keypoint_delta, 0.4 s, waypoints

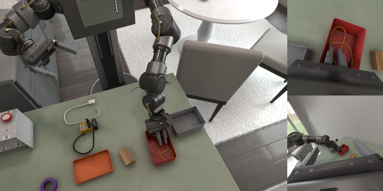R -274 454 444, 93 14 -35, -35 0 -94, 110. L 78 810 300, 20 81 -55, -94 0 -34, 14. Camera 846, -1 83 56, 100 1 0

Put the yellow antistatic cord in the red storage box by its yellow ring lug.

R500500500 L477417548506485483506485483
